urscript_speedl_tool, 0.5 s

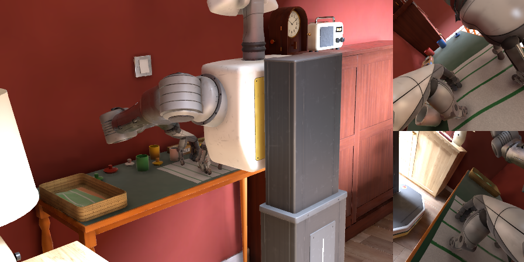R 42 580 1716, -1 100 -1, -76 -1 -65, 48, tips 13 18 134, 25 83 136, 7 83 135, -12 84 131. L -56 580 1834, 1 100 1, -76 1 -65, 48, tips 13 -19 134, 25 -83 135, 7 -83 135, -11 -83 132. Base. Camera 596, -1 24 97, 100 4 0

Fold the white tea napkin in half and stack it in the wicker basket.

speedl(in_tool([0.000, -0.001, -0.001, 0.00, 0.00, 0.00]), a=5) # right
rq_move(167) # right
set_thumb([0.002, 0.010, 0.000]) # right
set_index([0.000, -0.017, 0.000]) # right
set_middle([0.000, -0.014, 0.000]) # right
set_ring([0.000, -0.014, 0.000]) # right
speedl(in_tool([0.000, 0.000, 0.001, 0.00, 0.00, 0.00]), a=5) # left
rq_move(164) # left
set_thumb([0.002, -0.009, 0.000]) # left
set_index([0.000, 0.013, 0.000]) # left
set_middle([0.000, 0.011, 0.000]) # left
set_ring([0.000, 0.017, 0.000]) # left
set_base([0.000, 0.000, 0.000])
